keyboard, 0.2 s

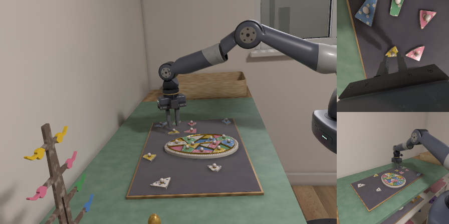R -13 432 1290, 0 100 0, 96 0 28, 24. Base. Camera 484, -2 28 96, 100 8 0

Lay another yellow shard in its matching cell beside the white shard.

> f2
